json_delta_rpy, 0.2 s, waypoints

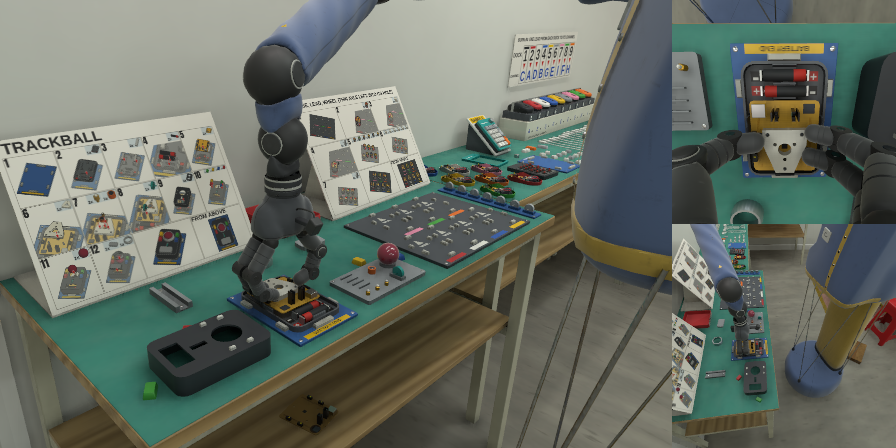R 600 29 20, 0 1 -100, 37 93 1, 45, tips 0 -34 159, 15 33 160, -15 33 160. Camera 165 733 483, 40 -83 -38, -90 -44 3

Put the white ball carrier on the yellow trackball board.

{"arm": {"position": {"x": -0.3, "y": 0.7, "z": 1.4}, "grip": 0.28, "thumb": {"thumb_x": 0.0, "thumb_y": 0.5, "thumb_z": 0.5}, "middle": {"middle_x": 0.0, "middle_y": -0.5, "middle_z": 0.0}}}
